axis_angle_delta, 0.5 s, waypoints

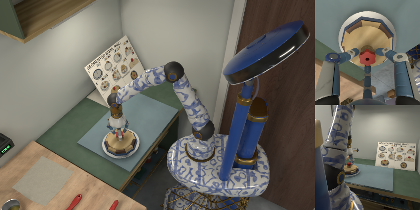R 498 -30 107, 0 0 -100, -98 19 0, 47, tips 0 -32 147, 28 16 147, -27 16 147. Base. Camera 161 1000 1380, 9 -70 -70, -99 -12 -1

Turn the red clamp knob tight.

position: 0.0 0.0 0.1; rotation: -0.01 0.00 1.00 14.1; gripper: 4.7; thumb: 0.0 0.0 0.0; index: -0.1 0.0 0.0; middle: 0.0 -0.1 0.0
base: 0.0 0.0 0.0
